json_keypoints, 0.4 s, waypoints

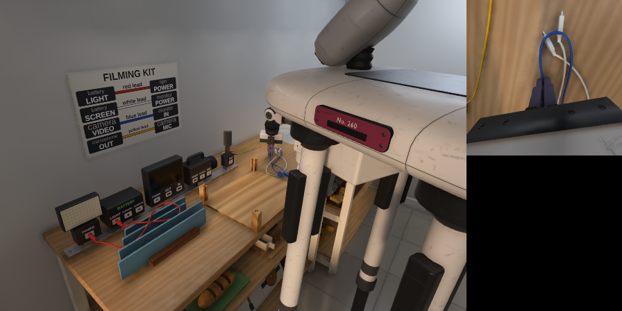R 811 -221 23, 12 -8 -99, -60 -80 -1, 3. Base. Camera -279 520 606, 82 -40 -42, -43 -90 1
{"arm": {"points": [797.3, -211.3, 141.8, 818.0, -211.8, 23.1, 804.3, -230.0, 22.9]}, "base": [0.0, 0.0, 0.000]}

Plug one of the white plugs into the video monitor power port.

{"arm": {"points": [765.6, -201.7, 296.7, 803.2, -210.7, 182.7, 791.2, -226.7, 181.8]}, "base": [-0.2, -0.1, 0.000]}
